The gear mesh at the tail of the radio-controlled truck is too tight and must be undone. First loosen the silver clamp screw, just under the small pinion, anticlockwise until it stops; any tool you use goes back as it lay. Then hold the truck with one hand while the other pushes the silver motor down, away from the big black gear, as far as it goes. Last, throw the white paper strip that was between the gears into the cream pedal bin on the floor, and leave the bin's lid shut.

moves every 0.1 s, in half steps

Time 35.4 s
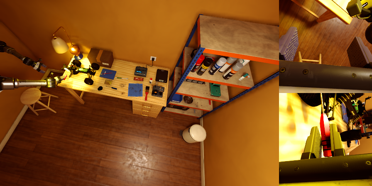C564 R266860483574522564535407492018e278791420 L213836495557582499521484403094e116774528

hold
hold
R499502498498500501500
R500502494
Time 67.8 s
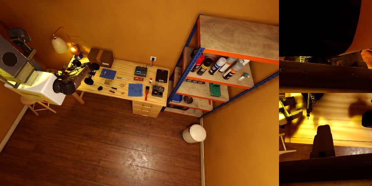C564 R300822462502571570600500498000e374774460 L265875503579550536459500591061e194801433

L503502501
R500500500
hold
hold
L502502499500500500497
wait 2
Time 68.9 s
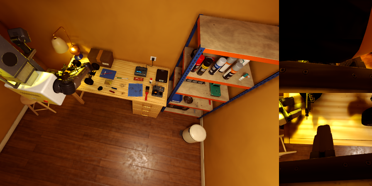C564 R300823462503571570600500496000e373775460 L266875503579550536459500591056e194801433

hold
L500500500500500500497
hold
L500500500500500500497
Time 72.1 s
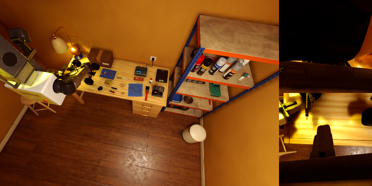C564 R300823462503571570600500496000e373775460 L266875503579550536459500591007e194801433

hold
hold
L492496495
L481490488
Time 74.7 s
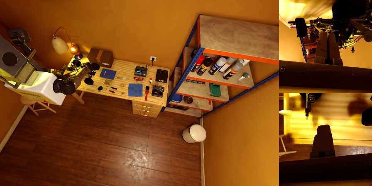C564 R300823462503571570600500497000e373775460 L255852491581556520497471596002e174783428

L518428497542560527500
L518430502544558526500
L520432503548556525500
L522434507550554524500
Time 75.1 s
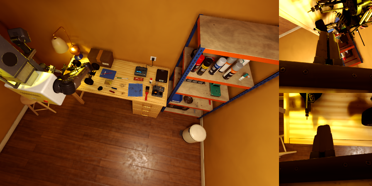C564 R300823462503571570600500497000e373775460 L259837491574566508540446574002e171773435

L523434509551554521500
L524436512553552521500
L526438512554552522500
L528440517556548524500
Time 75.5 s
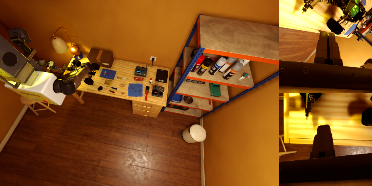C564 R300823462503571570600500496000e373775460 L264824493566575508570435530002e171768440

L530444523556544524500
L533446524559542525500
L533446526559542527500
L535450530560538528500e522496535
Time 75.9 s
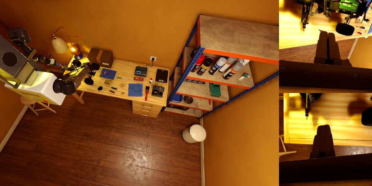C564 R300823462503571570600500496000e373775460 L270813498556580523583448481002e174767446

L536456533559534531500e528500539
L536462533555528532500
L534468534553524531500
L530472529547520527500
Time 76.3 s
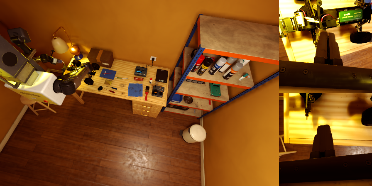C564 R300823462503571570600500496000e373775460 L277806505544578544584481450002e180768453

L524476523536516522500
L514486514520510514500
L505494507508504505500
hold
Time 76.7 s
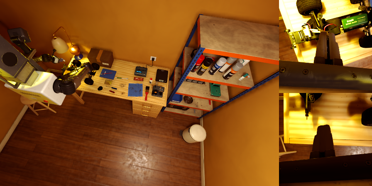C564 R300823462503571570600500496000e373775460 L280803508541575552582495443002e184769457

hold
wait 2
Le505524490
Le511548479
Le517562472
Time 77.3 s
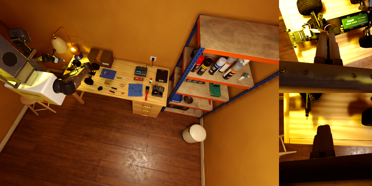C564 R300823462503572570600500496000e373775460 L280803508541575552582495443002e185773455

L502500499e523566470
Le528568468
Le532570466
Le538570464
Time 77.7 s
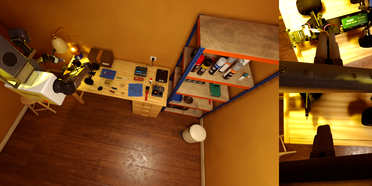C564 R300823462503572570600500496000e373775460 L280803508541575552582495443002e190787448

Le546572463
Le552570461
Le560570460
Le567566462
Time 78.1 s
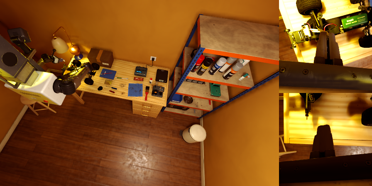C564 R300823462503572570600500496000e373775460 L280803508541575552582495443002e200801440

Le573564461
Le582560462
Le588554462
Le592548465
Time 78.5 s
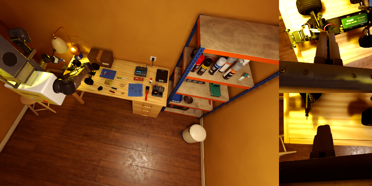C564 R300823462503572570600500496000e373775460 L280803508541575552582495443002e216814433

Le597542467
Le602534470
Le591524474
hold
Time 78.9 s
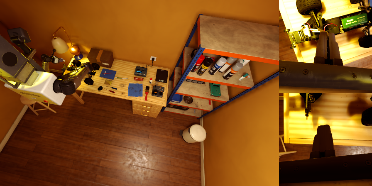C564 R300823462503572570600500496000e373775460 L280803508541575552582494443002e236821426

hold
hold
hold
hold
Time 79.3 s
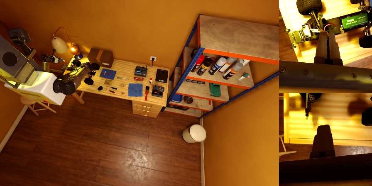C564 R300823462503572570600500496000e373775460 L280803508541575552582495443002e237821426

R500496500 L500496500
R500486500e500486500 L500486500e506488500
R500472500e500472500 L500472500e506472498
R500458500e500458500 L501458502e504458499
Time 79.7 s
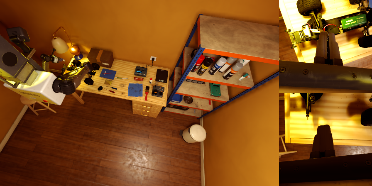C564 R300820462503571570600500496000e373772460 L280800508541575552582495443002e238819426

R500448500e501452502 L500448500e500452504
R500444500e499450503 L500444500e501452508
R500450500e501454502 L500450500e501456504
R500456500e500458500 L500456500e500456500
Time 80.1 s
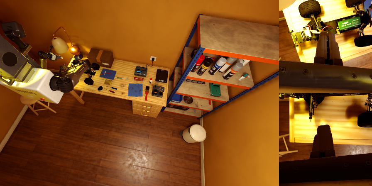C564 R300809462503572570600500496000e373762460 L280789508541575552582495443002e238809427

R500458500e500456500 L500458500e500456500
R501456502e500456500 L500456500e500456500
R500458500e500458500 L500458500e499456498
R500458500e500458500 L500458500e499456498
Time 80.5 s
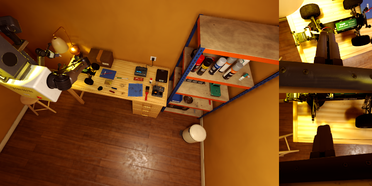C564 R300800462503571570600500496000e373753460 L280780508541575552582495443002e238800427

R500464500e499458498 L500464500e498458494
R498474501e499466498 L500474500e499464492
hold
hold
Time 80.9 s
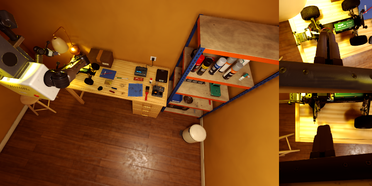C564 R300795462503571570600500497000e373747460 L280775508541575552582495443002e238793426

R502500499
hold
hold
hold
B500498496
